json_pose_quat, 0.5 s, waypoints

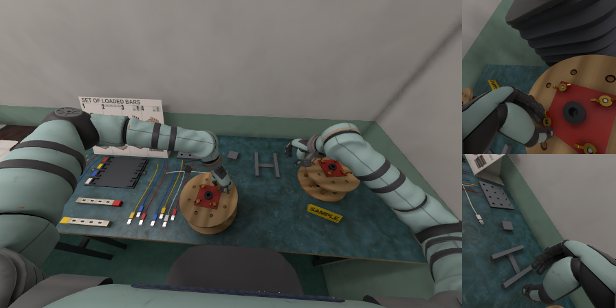R 439 -202 222, 0 0 -100, 94 34 0, 26, tips 13 20 104, 20 59 105, 6 58 105. L 362 65 135, 13 22 -97, 49 84 26, 15, tips 13 -26 104, 19 -53 105, 5 -53 104. Base. Head 3 49. Camera 81 2 660, 65 4 -76, 5 -100 0
{"right": {"position": [0.439, -0.202, 0.222], "rotation": [0.000, -0.574, -0.819, 0.000], "gripper": 0.026, "thumb": [0.013, 0.020, 0.104], "index": [0.020, 0.059, 0.105], "middle": [0.006, 0.058, 0.105]}, "left": {"position": [0.362, 0.065, 0.135], "rotation": [0.034, 0.258, 0.958, 0.124], "gripper": 0.015, "thumb": [0.013, -0.026, 0.104], "index": [0.019, -0.053, 0.105], "middle": [0.005, -0.053, 0.104]}, "base": [0.000, 0.000, 0.000], "head": [0.052, 0.848]}

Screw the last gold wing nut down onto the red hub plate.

{"right": {"position": [0.439, -0.201, 0.222], "thumb": [0.014, 0.020, 0.104]}, "left": {"position": [0.357, 0.063, 0.135], "rotation": [0.090, 0.726, 0.676, 0.085], "gripper": 0.012, "thumb": [0.013, -0.025, 0.104], "index": [0.019, -0.048, 0.103], "middle": [0.005, -0.053, 0.105]}}
